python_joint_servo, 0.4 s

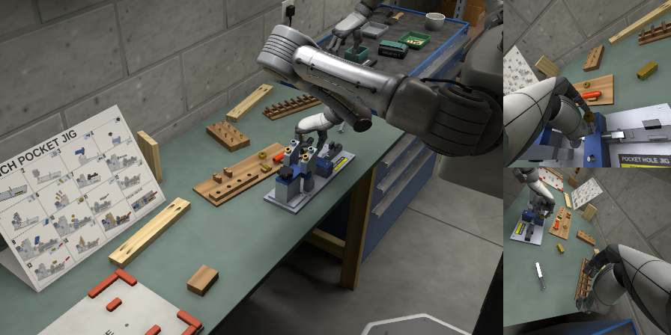R joints 60 89 -66 98 121 -50 -43, 609 -457 1057, 0 0 -100, 57 82 0, 51, tips 13 17 134, 25 85 136, 7 85 135, -11 44 71. L joints 97 15 -116 114 52 -79 151, 526 -68 921, 0 1 -100, -95 -32 0, 11, tips 15 -32 134, 16 -71 136, 7 -47 80, -10 -43 71. Torso joints 803. Base. Camera -51 1103 1806, 45 -67 -59, -83 -55 0
right.servo_j([1.047, 1.547, -1.149, 1.709, 2.105, -0.872, -0.757])
right.gripper.move(0.051)
right.move_thumb(0.013, 0.017, 0.134)
right.move_index(0.025, 0.085, 0.136)
right.move_middle(0.007, 0.085, 0.135)
right.move_ring(-0.011, 0.044, 0.071)
left.servo_j([1.695, 0.261, -2.027, 1.996, 0.911, -1.385, 2.635])
left.gripper.move(0.011)
left.move_thumb(0.015, -0.032, 0.134)
left.move_index(0.016, -0.071, 0.136)
left.move_middle(0.007, -0.047, 0.080)
left.move_ring(-0.010, -0.043, 0.071)
torso.move(0.803)
base.move(0.000, 0.000, 0.000)

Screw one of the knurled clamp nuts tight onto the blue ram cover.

right.servo_j([1.048, 1.547, -1.149, 1.708, 2.106, -0.873, -0.757])
right.move_thumb(0.013, 0.016, 0.134)
left.servo_j([1.710, 0.441, -2.201, 2.035, 0.354, -0.876, 2.177])
left.gripper.move(0.000)
left.move_thumb(0.017, -0.050, 0.128)
left.move_index(0.019, -0.050, 0.129)
left.move_middle(0.007, -0.047, 0.076)
left.move_ring(-0.010, -0.043, 0.068)
